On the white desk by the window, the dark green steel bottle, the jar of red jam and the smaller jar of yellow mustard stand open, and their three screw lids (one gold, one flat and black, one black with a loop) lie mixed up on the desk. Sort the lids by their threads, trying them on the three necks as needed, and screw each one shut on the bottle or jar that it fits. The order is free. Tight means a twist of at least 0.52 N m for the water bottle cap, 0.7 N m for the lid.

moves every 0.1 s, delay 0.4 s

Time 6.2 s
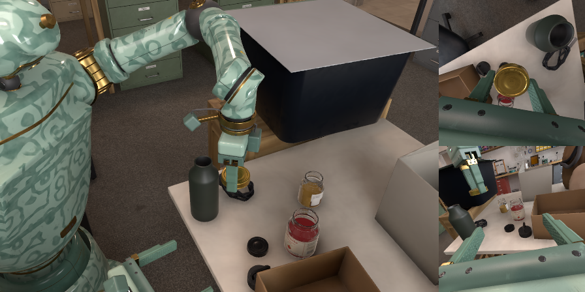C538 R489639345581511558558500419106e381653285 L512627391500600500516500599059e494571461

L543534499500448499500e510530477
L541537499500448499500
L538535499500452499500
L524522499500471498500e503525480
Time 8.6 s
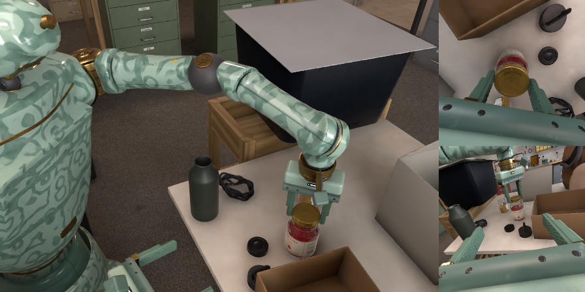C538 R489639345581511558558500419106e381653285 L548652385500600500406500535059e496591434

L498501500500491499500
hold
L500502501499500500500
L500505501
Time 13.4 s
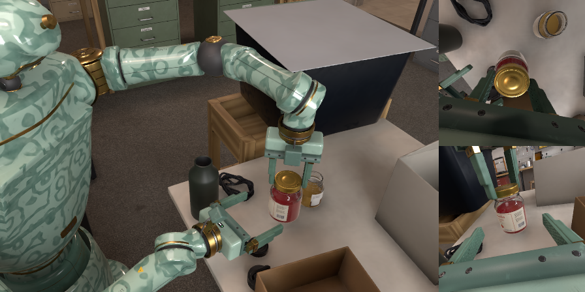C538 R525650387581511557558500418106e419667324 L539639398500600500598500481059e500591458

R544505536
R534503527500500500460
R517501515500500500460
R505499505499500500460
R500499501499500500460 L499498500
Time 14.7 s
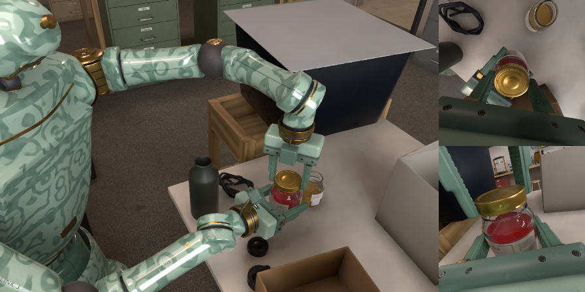C538 R544652401581510557558500418070e435658338 L539639398500600500587500451059e500594458

L499498499500552500500
L499498499500551500500
L498497500500551500500
L498497500499551500500
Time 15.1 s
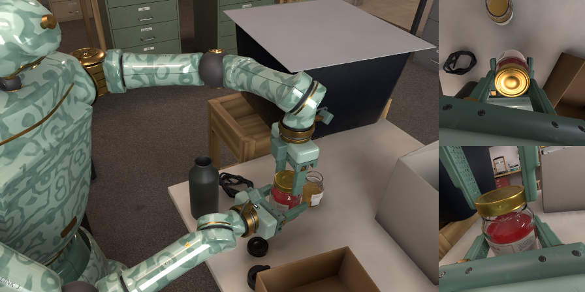C538 R544652401581510557558500418070e435658338 L539639398500600500527500404059e500599457

L498498500499548500500e500507499
L498498500500531500500
hold
hold
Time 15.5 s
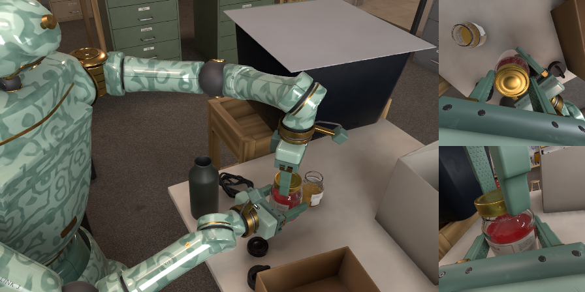C538 R544652401581510557558500418070e435658338 L539639398500600501451501413059e500605455

hold
R498499501501496501528
hold
hold
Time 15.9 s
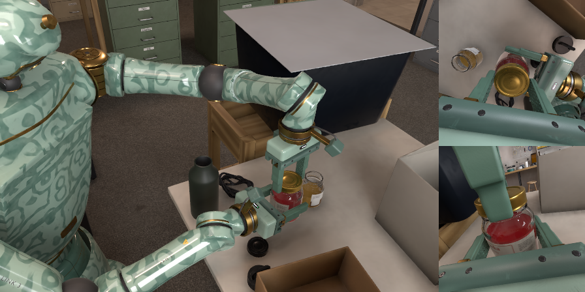C538 R544652401583510555555499417070e434659340 L539639398501600500419501441060e500607454

hold
R489496495 L499498500500499500500
R474494483 L500498500500497500500
R461493472 L500497500500496499500
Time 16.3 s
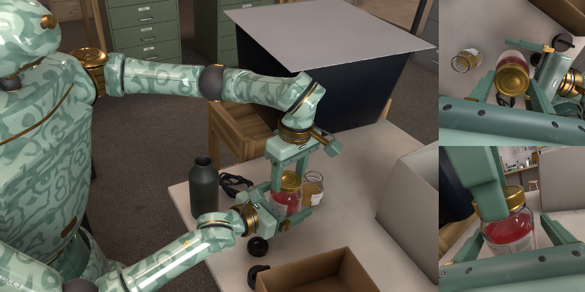C538 R544653401582510556556500417098e435659339 L539639398500600500417500444059e500607455

R452492467500498499500e464517460 L499497500
R446492468500494499497 L505501491500492500500
R443491471500489500500 L516507473499478501500
R441492472500485500500 L521517465499474501500
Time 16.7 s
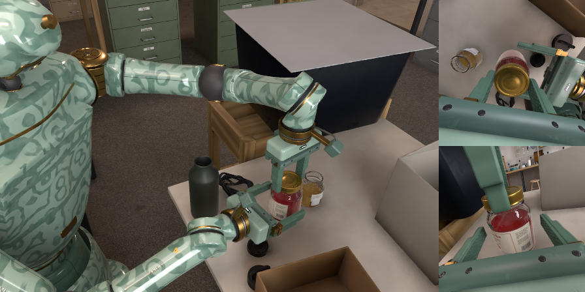C538 R539651397581511557558500418098e431661335 L539640398500600500418500443059e500607454

R440492473500483499500 L517529471500481500500
R454492480501487499500 L510530483500489499500
R478495492 L504519493
R494497499500498500500 L501508499
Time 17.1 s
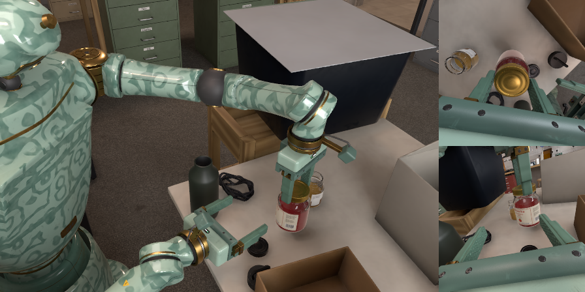C538 R513648382574511566567500425095e415666314 L544643391499600499433499426059e499606447

R499498501 L500503501
L499501500
L499500500
hold
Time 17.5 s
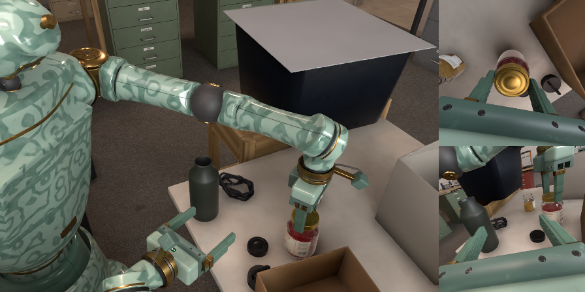C538 R498646375564510576576500436095e404658295 L548654384500600500444499417059e496609434

hold
L499501500500500500528
hold
hold
hold
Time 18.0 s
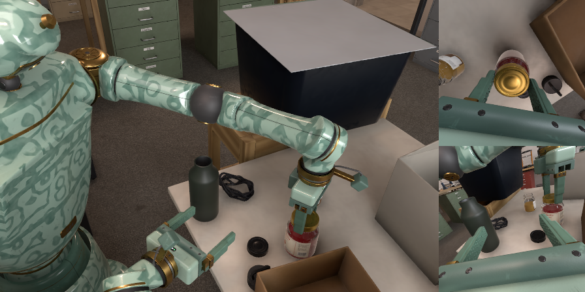C538 R498646375564510576577500436095e404657294 L548654384500600500444500417059e496609433

L500489500
L500469501
L490461500500492500496e503480508
L474470499500477500500
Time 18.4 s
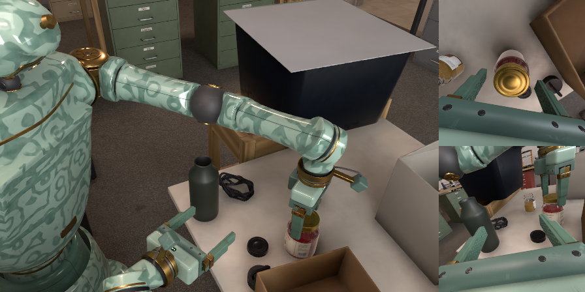C538 R498646375564510576577500436095e405658294 L548655384500600500444500417087e496610433

L463486500500467500497
R500500500 L456499499500462501500
L459514499500460501496
L470531500500459501500
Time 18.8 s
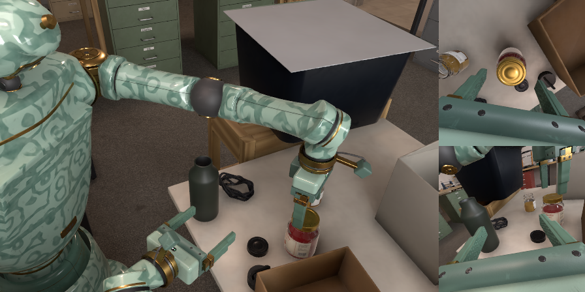C538 R498646375564510576577500436095e405657295 L547646384500600499446499416087e497604435

L480543500499458502497
L487549500499459502500
L492538500500469501500
L496517500500486500500
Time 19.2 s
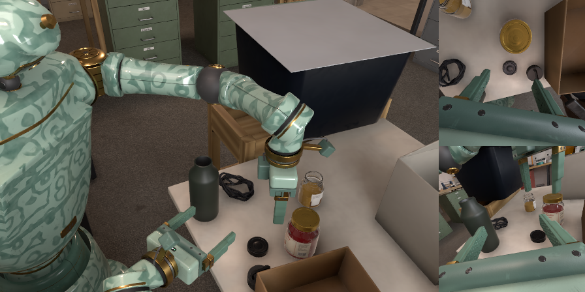C538 R498646375564510576577500436095e405657294 L530643383501600500501500400076e499604447

L498503500
L499499500500500500500
hold
hold
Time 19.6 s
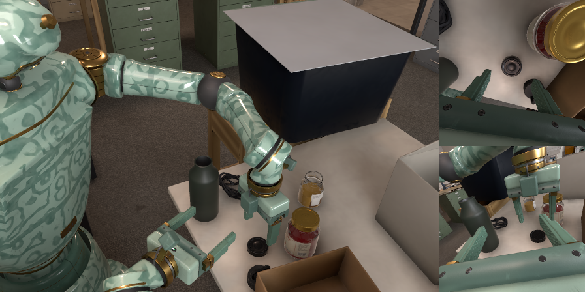C538 R498646375564510576577500436095e405658294 L524661384500600500552500415073e499612451

L501518501
L502535502
L501533501
L500522501
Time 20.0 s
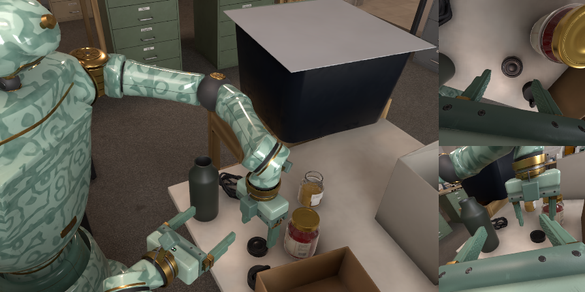C538 R498646375564510576577500436095e405657294 L523663383500600500558500419073e499612451

L499510500
L499503500
hold
L500499501499500500460
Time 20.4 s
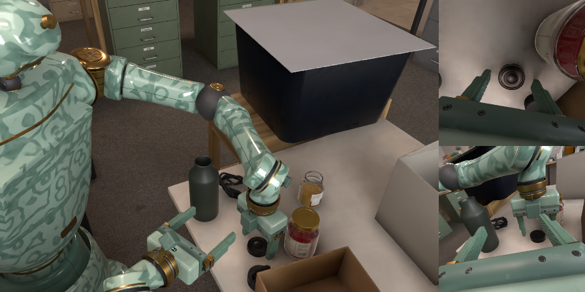C538 R498646375564510576577500436095e405658294 L524675384500600500558501418073e498619451

L500499500499500500460
L499499500500500500460
L499499500500500500490
L500499500500500500490
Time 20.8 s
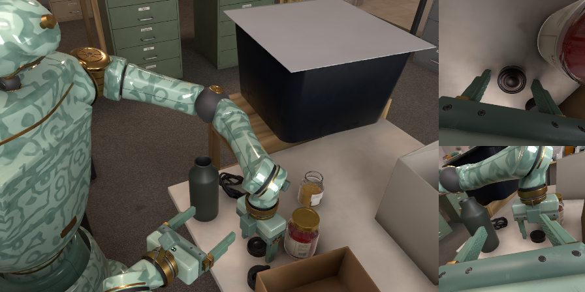C538 R498646375564510576577500436095e405657294 L523677384500600500558500418068e498621451

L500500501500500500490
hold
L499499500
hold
